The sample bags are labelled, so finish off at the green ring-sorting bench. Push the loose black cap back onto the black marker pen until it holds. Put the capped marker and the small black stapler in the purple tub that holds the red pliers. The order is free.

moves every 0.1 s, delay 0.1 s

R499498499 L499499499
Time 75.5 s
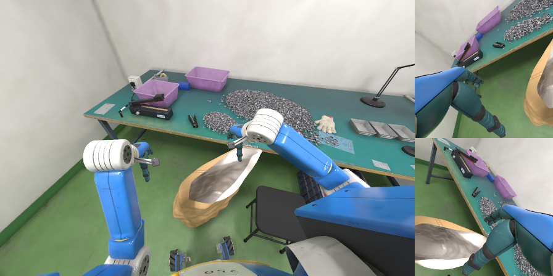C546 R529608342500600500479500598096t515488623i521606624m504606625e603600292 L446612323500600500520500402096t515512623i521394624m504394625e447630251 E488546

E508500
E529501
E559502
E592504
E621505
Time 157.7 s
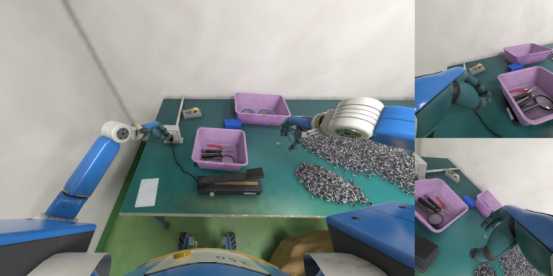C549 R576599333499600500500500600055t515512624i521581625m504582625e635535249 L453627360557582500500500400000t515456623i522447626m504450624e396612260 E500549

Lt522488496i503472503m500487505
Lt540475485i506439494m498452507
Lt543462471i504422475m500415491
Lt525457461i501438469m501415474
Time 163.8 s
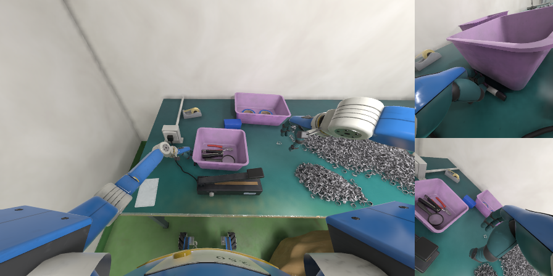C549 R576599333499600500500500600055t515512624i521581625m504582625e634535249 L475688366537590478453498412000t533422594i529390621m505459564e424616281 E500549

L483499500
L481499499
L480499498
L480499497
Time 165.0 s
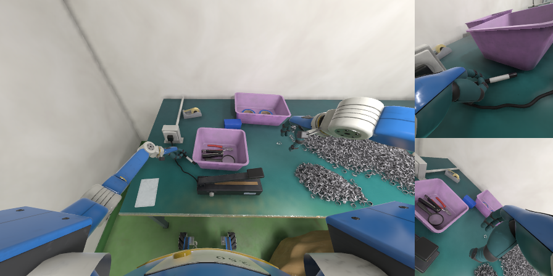C549 R576599333499600500500500600055t515512624i521581625m504582625e635535249 L456688365537590478453498412000t533422594i529390621m505459564e417615280 E500549

hold
hold
hold
L501492499
L501485500
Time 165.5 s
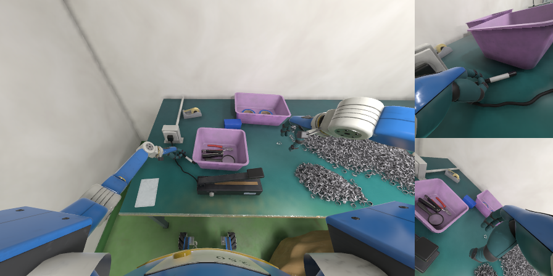C549 R576599333499600500500500600055t515512624i521581625m504582625e635535249 L455688365537590478453498412000t533422594i529390621m505459564e417614280 E500549

L502480500501501502500
L503479501503502504500
L506481502505504507500
L507483503507505510500
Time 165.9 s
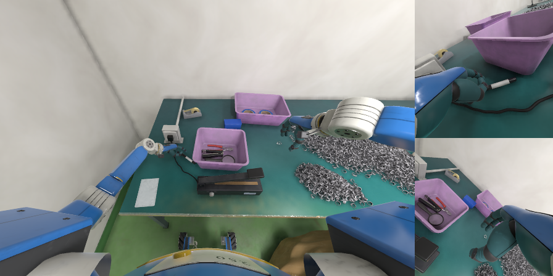C549 R576599333499600500500500600055t515512624i521581625m504582625e635535249 L456681366533592480452498412000t533422594i529390621m505459564e414614278 E500549

L507485503508506511500
L508485502509506511500
L507486502509506511500
L507486502509506511500
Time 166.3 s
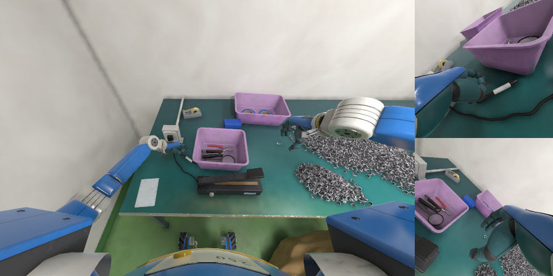C549 R576599333499600500500500600055t515512624i521581625m504582625e635535249 L459676368518598488445500416000t533422594i529390621m505459564e411613278 E500549

L506487502508506510500
L506488502507505509500
L505491501505504507500
L503493500504503505500
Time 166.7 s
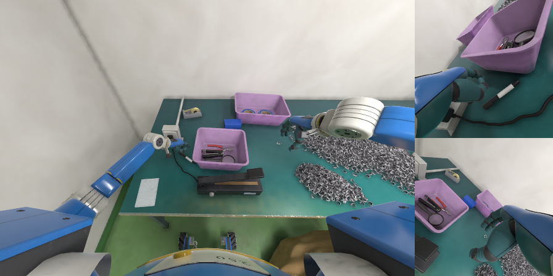C549 R576599333499600500500500600055t515512624i521581625m504582625e635535249 L461672369504600498439500421000t533422594i529390621m505459564e410612278 E500549

L501495499502501503500
L500497499
hold
hold
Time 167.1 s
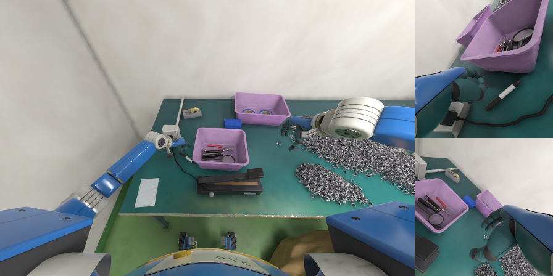C549 R576599333499600500500500600055t515512624i521581625m504582625e635535249 L461670370500600500438500422000t533422594i529390621m505459564e409612278 E500549

hold
hold
L499499499
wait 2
L499499499t500502502i499500500
Lt499515515i497501501m500503511
Lt494544530i495502502m500490540
Lt488570529i494502502m499459557
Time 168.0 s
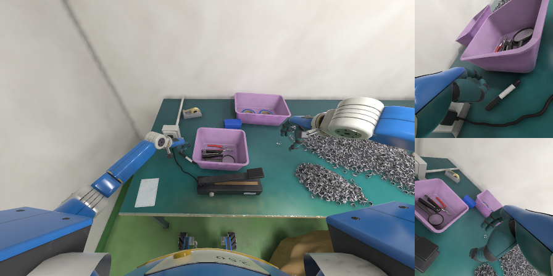C549 R576599333499600500500500600055t515512624i521581625m504582625e635535249 L461671370500600500438500422000t532430603i527391622m505462571e409612278 E500549

Lt487572515i495506503m499435547
Lt488545502i497503502m499445522
Lt492527495m499470503
Lm500488499
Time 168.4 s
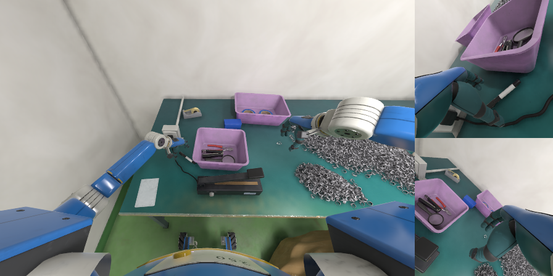C549 R576599333499600500500500600055t515512624i521581625m504582625e635535249 L461671370500600500438500422090t518503626i522395624m504401626e409612278 E500549

Lm500495499
hold
Lt500495502i500502501m500502500
L500500499t500481504i499511503m500507501
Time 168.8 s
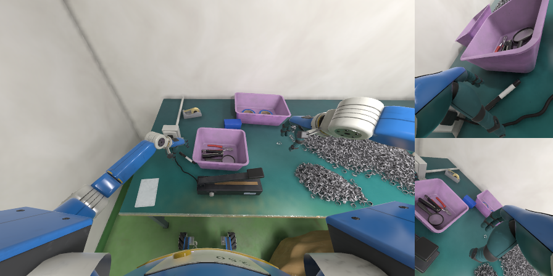C549 R576599333499600500500500600055t515512624i521581625m504582625e635535249 L461671370500600500438500422096t515512623i521396625m504394625e409612278 E500549

L502502500t500496501i500504500m500505500
L503503500t500497500i500502500m500504500
L503503501t500497498i500504498m500504499
L503504500t500495499i500503498m500504500
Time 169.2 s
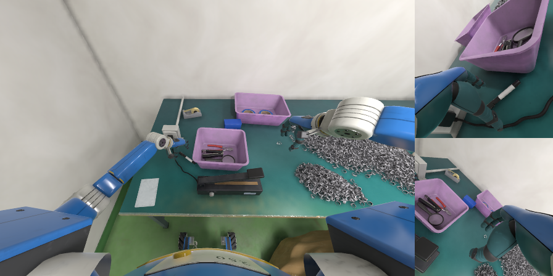C549 R576599333499600500500500600055t515512624i521581625m504582625e635535249 L462672370500600500438500422086t515504625i521405627m504400625e410612279 E500549

L504505500t500494499i500504498m500512500
L505505500t500497499i500498499m500501500
L506505501t500491501i500507501m500506500
L505505501t500497500i500505500m500505500
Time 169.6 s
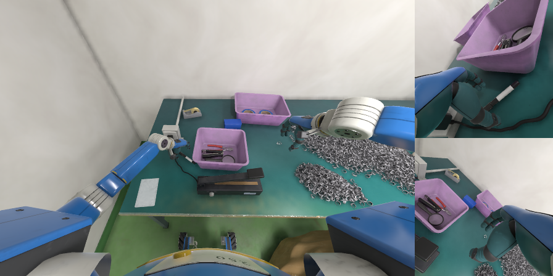C549 R576599333499600500500500600055t515512624i521581625m504582625e635535249 L464674370500600500438500422074t515496625i521408625m504407625e412612279 E500549

L505505501t500491500i500511500m500512500
L504504501t500493499i500509499m500512500
L504505500t500492500i500511500m500512500
L503505500t500491500i500505500m500505500
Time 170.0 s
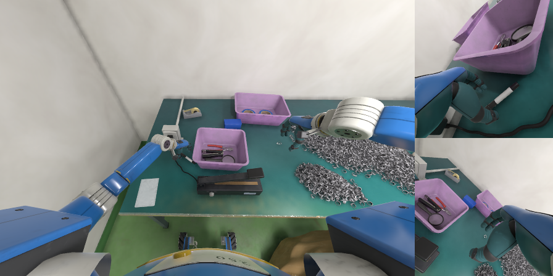C549 R576599333499600500500500600055t515512624i521581625m504582625e635535249 L466677371500600500438500422052t515487625i521420625m504419625e414613280 E500549

L502505500t500490500i500505500m500505500
L501506500i500506500m500505500
L501507500t500496500m500505500
L501507499i500502500m500502500
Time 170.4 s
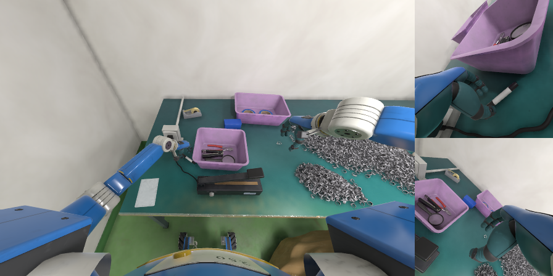C549 R576599333499600500500500600055t515512624i521581625m504582625e635535249 L467680371500600500438500422035t515477625i521428626m504427625e416613281 E500549

L501506499t501490498i500506499m500504499
L500506499t500499500i500501500m500501500
L500507500t500501500i500501500m500502500
L499507500
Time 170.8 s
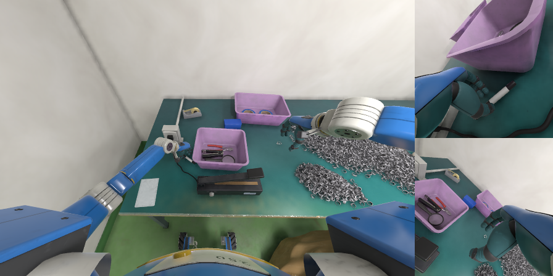C549 R576599333499600500500500600055t515512624i521581625m504582625e634535249 L467683372500600500438500422027t515473624i521432625m504430625e418614281 E500549

L500506499
L500505499
L500504499
L499503499
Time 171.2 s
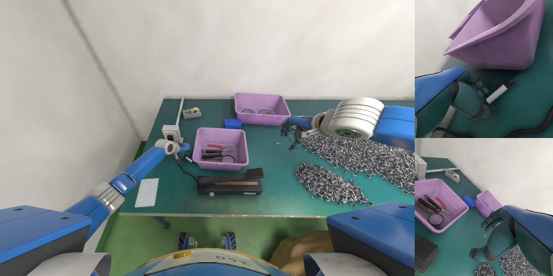C549 R576599333499600500500500600055t515512624i521581625m504582625e635535249 L468686372500600500438500422030t515476624i521431625m505431625e419614281 E500549

L499502499
hold
hold
hold
L499501499t500497500i500502500m500501500
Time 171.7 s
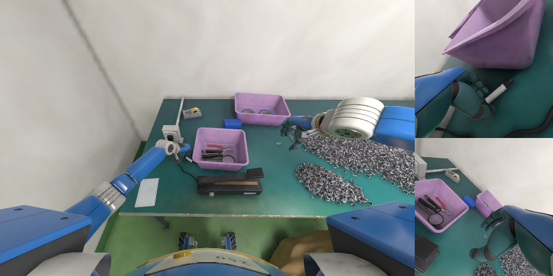C549 R576599333499600500500500600055t515512624i521581625m504582625e634535249 L468686372500600500438500422030t515476624i521431625m505431625e420614282 E500549

Lt501493498i500504499m500502499
Lt501488497i500507498m500504499
L499502499t501487497i500507498
hold
Lm500502500
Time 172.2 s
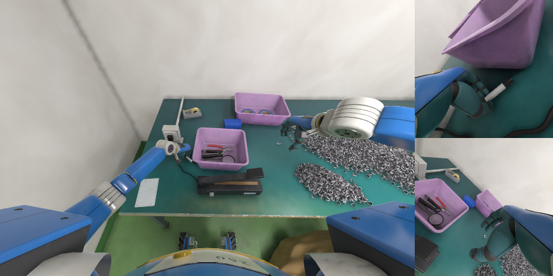C549 R576599333499600500500500600055t515512624i521581625m504582625e634535249 L468687372500600500438500422014t516465622i521438624m505434624e420615282 E500549

Lt500497500i500503500m500502500
hold
Lt500496500i500504500m500503500
L498499498t500496499
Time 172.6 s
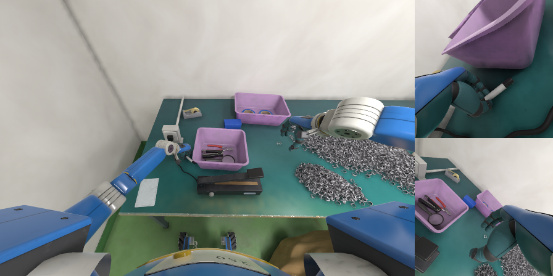C549 R576599333499600500500500600055t515512624i521581625m504582625e634535249 L468687372500600500438500422011t516464622i521439624m505436624e420615282 E500549

L497497498t500495499i500505499m500503500
L497494498t500494498i500506498
L497491499m500503499
L496489499t501493498
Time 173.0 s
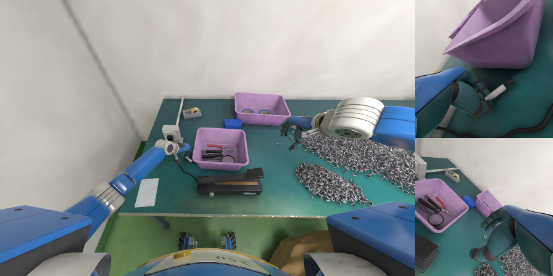C549 R576599333499600500500500600055t515512624i521581625m504582625e634535249 L467686371500600500438500422010t515464623i521440624m505438625e419614281 E500549

L496488499
L496488500m500502500
L496489500
L497491500
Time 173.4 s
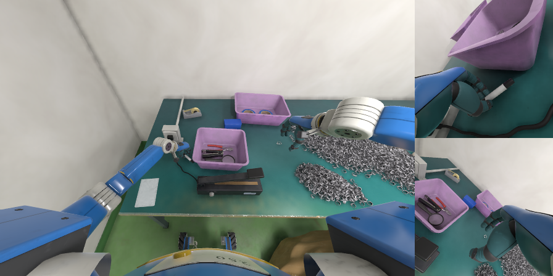C549 R576599333499600500500500600055t515512624i521581625m504582625e635535249 L466682372500600500438500422010t516464623i521440624m505438625e417614281 E500549

L498494499
hold
hold
hold
L497493498
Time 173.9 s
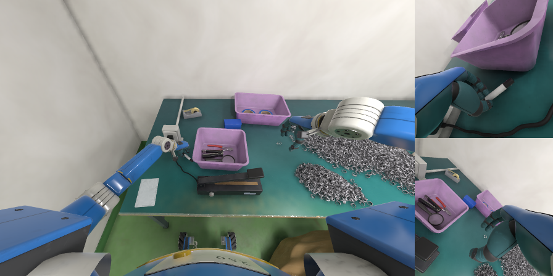C549 R576599333499600500500500600055t515512624i521581625m504582625e635535249 L465680372500600500438500422010t516464623i521440624m505438625e416613281 E500549

L493487497499499501500
L488478495498498501500
L485472494498497501500
L484466494498496502500
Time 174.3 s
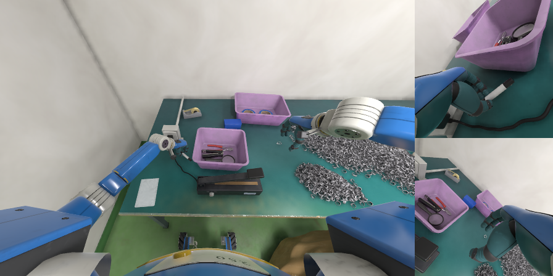C549 R576599333499600500500500600055t515512624i521581625m504582625e634535249 L462675370499600498439498421010t516464623i521440624m505438625e413613280 E500549

L485464494497495502500
L491461494496495502500
L497459494496494502500
L503457495496494503500
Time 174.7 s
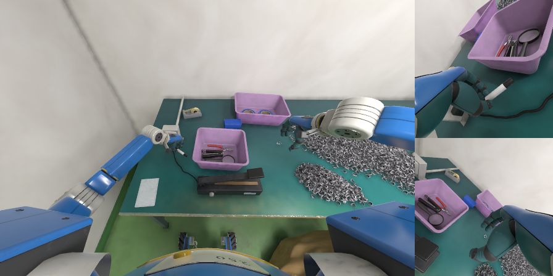C549 R576599333499600500500500600055t515512624i521581625m504582625e635535249 L458660368497600494445493417010t516464623i521440624m505438625e407609279 E500549

L506458495496493503500e497486513
L513465495495493502500
L520473495495492502500
L530484495495491502500
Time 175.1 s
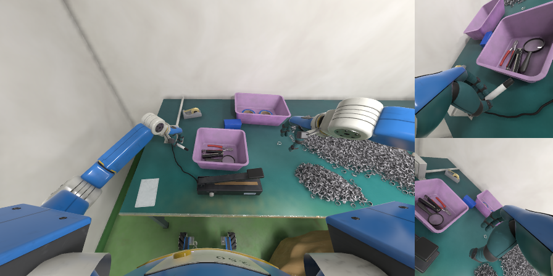C549 R576600333499600500500500600055t515512624i521581625m504582625e635535249 L461646366494599488453487413010t516464623i521440624m505438625e405605283 E500549

L536491495495491502500
L541496495495491502500
L543498495494491502500t502492498i499505499
L543498495495491502500
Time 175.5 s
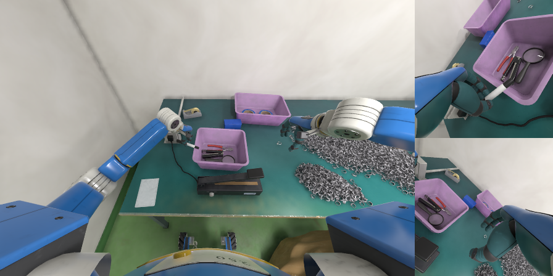C549 R576600333499600500500500600055t515512624i521581625m504582625e635535249 L476643364493598480465479409010t516464623i521440624m505438625e414605289 E500549

L542497495495491501500
L541497495495491501500i500507498m500503499
L541497495495491501500
L539499495496491502500
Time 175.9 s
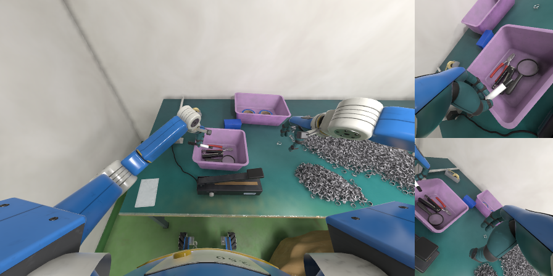C549 R576600333499600500500500600055t515512624i521581625m504582625e634535249 L492643363494596472477472407009t516463623i521440625m504439625e428605296 E500549

L536503496496492502500
L527512496496493501500t501491497
L517522496497495500500
L507532496499497500500
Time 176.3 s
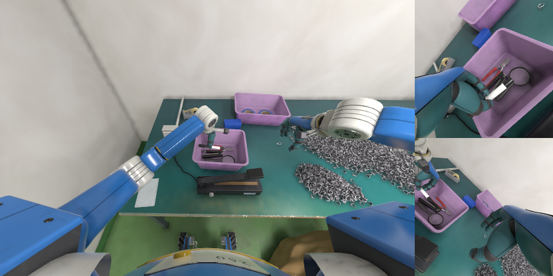C549 R576600333499600500500500600055t515512624i521581625m504582625e634535249 L505646361495594466488466407009t517464623i521440625m504439625e441604299 E500549

L501538496499498500500
L498540496
L498541496499499500500
L499538497
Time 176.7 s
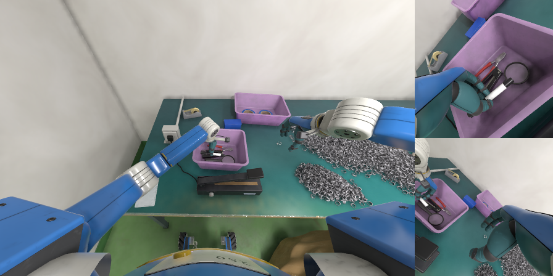C549 R576600333499600500500500600055t515512624i521581625m504582625e634535249 L507661360496593464490464407009t517464623i521440625m504439625e445607296 E500549

L499534497499499500500
L500526498
L500519498
L499510498
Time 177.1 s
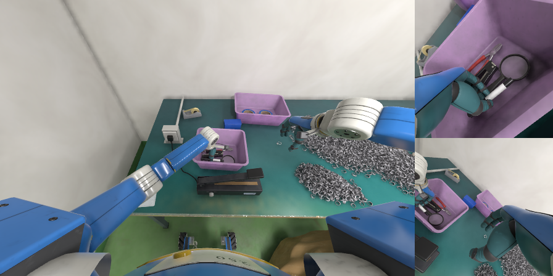C549 R576600333499600500500500600055t515512624i521581625m504582625e634535249 L507674359496593463491462408009t517464623i521440625m504439625e449609294 E500549

hold
hold
hold
hold
L499502499
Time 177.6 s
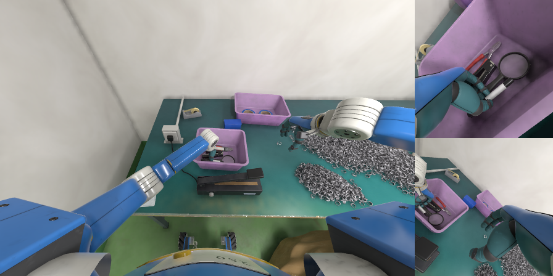C549 R576600333499600500500500600055t515512624i521581625m504582625e634535249 L507676359496593463491463408009t517464623i521440625m504439625e449610293 E500549

L499506498
L500509497
L500510496
L499511497t500491497m500502500
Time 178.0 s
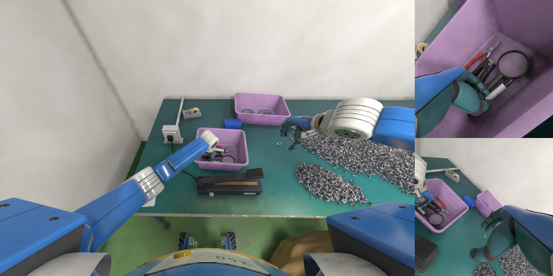C549 R576600333499600500500500600055t515512624i521581625m504582625e634535249 L507679358496593463491463408009t517464623i521440625m504439625e450610293 E500549

L499510498
L499508499
L499509498
L499510497499499500500t499489496m500498500
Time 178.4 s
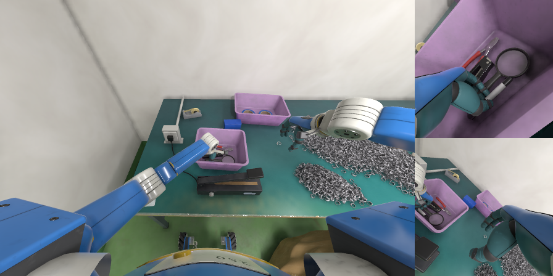C549 R576600333499600500500500600055t515512624i521581625m504582625e634535250 L507682359496593464491464407008t517464624i521441625m504442624e451611293 E500549

L498510497
L498510497t499491497m500499500
hold
hold
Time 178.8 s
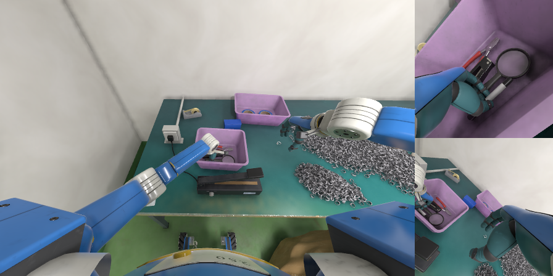C549 R576600333499600500500500600055t515512624i521581625m504582625e634535251 L507682360496594465492465407008t516466624i521442624m504443623e452611294 E500549

hold
Lt500494499i500502500m500499501
Lt500499500i500499500m500499500
Lt500502500i500497500m500497500
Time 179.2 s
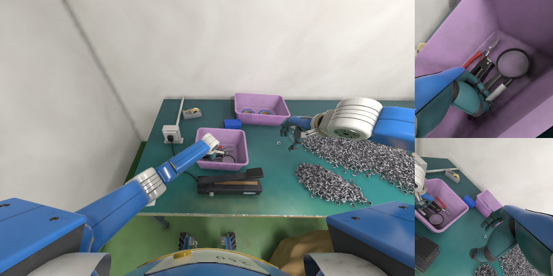C549 R576600333499600500500500600055t515512624i521581625m504582625e634535251 L507682360496594466492465407009t516468624i521443624m504445622e452611294 E500549

Lt500502499i500495500m500494501
Li500497500
hold
Lm500490504
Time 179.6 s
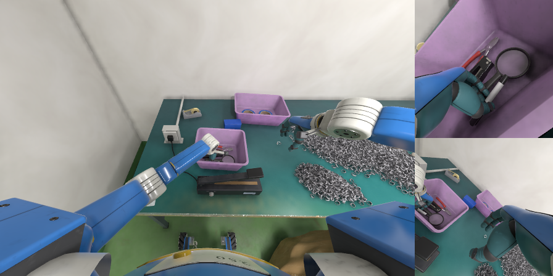C549 R576600333499600500500500600055t515512624i521581625m504582625e634535250 L507683360496594465492465407012t517471624i521440624m504447620e452611293 E500549

Li500499501m500489505
Lm500487505
Li500499500m500486505
Li500499500m499485505
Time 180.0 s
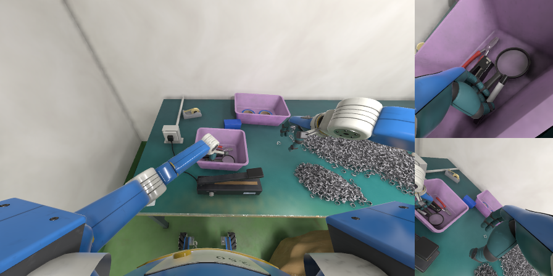C549 R576600333499600500500500600055t515512624i521581625m504582625e634535251 L507683360496594465492465407013t517470624i521439625m504446620e452611293 E500549

Lm499484506
Lm499483506
Lm500482506
L497507498m500482506
